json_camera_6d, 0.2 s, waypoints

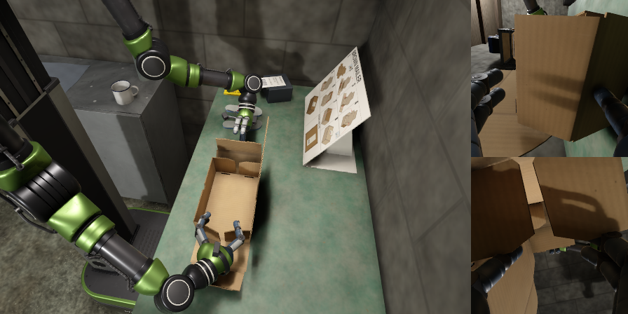R -37 183 793, 12 -57 81, -98 -19 1, 66, tips 0 -39 145, 12 45 147, -12 43 147. L 13 -47 947, -18 77 -62, 1 63 78, 101, tips 0 60 146, 12 -59 147, -12 -58 147. Base. Camera 804, 0 -66 -75
{"right": {"position": [-0.037, 0.183, 0.793], "rotation": [-0.151, 0.799, 0.582, -0.981, -0.193, 0.011], "gripper": 0.066, "thumb": [0.000, -0.039, 0.145], "index": [0.012, 0.045, 0.147], "middle": [-0.012, 0.043, 0.147]}, "left": {"position": [0.013, -0.047, 0.947], "rotation": [-0.984, -0.132, 0.120, 0.011, 0.630, 0.776], "gripper": 0.101, "thumb": [0.000, 0.060, 0.146], "index": [0.012, -0.059, 0.147], "middle": [-0.012, -0.058, 0.147]}, "base": [0.000, 0.000, 0.000]}

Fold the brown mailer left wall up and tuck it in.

{"right": {"position": [-0.037, 0.187, 0.799], "rotation": [-0.157, 0.799, 0.581, -0.981, -0.193, 0.001], "gripper": 0.069, "thumb": [0.000, -0.043, 0.145], "index": [0.012, 0.042, 0.147], "middle": [-0.012, 0.043, 0.147]}, "left": {"position": [0.012, -0.028, 0.947], "rotation": [-0.984, -0.133, 0.120, -0.014, 0.724, 0.690], "gripper": 0.076, "thumb": [0.000, 0.045, 0.146], "index": [0.012, -0.047, 0.147], "middle": [-0.012, -0.045, 0.147]}, "base": [0.000, 0.001, 0.000]}
